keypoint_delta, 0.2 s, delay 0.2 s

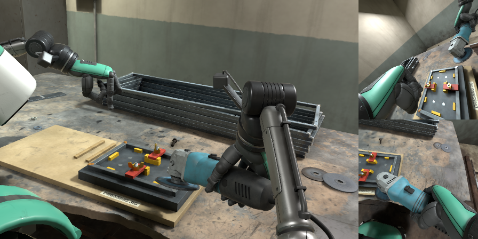R 97 342 547, -52 85 -4, 63 42 65, 26, tips 23 30 122, 17 77 124, 4 63 123, -12 64 120, -28 68 109. L -158 285 832, 34 94 5, -92 34 -18, 0, tips 21 -44 80, 18 -45 124, 6 -44 74, -10 -40 66, -23 -38 60. Base. Camera 500, 2 35 94, 100 -7 0

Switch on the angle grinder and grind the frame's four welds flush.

R500495497508505516489492497t498533484i502472494m501493497r500500500l500500500 L499499499499500501499500501t500500500i499498500m500500500r500500500l500500500 B500500500
